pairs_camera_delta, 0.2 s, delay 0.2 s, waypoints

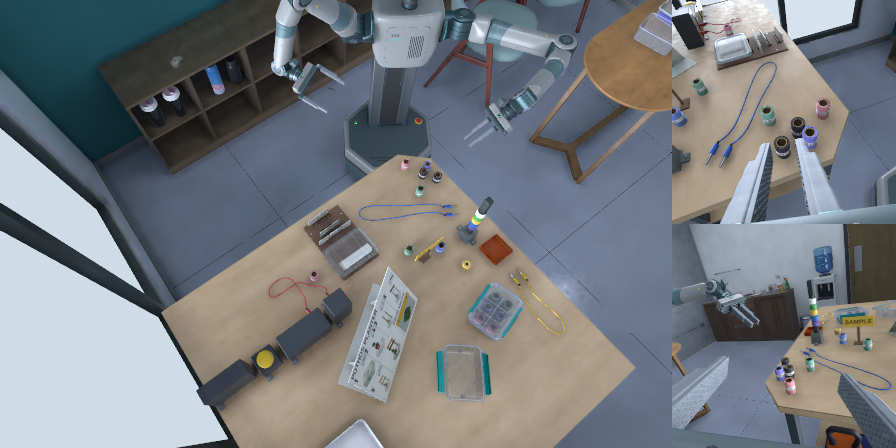R -8 -537 1855, 86 52 -2, -52 86 -1, 128. L 563 -348 1855, -69 54 48, -39 -84 38, 28. Base. Camera 1786, -2 -41 -91

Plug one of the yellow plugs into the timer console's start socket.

R: position x=+1 y=-1 z=-1 rotation rx=+0.0 ry=-0.1 rz=+0.1 | L: position x=+1 y=+0 z=+1 rotation rx=+0.0 ry=-0.1 rz=+0.1 grip=-1 | base forward=+29 left=+49 turn_left=-2.3
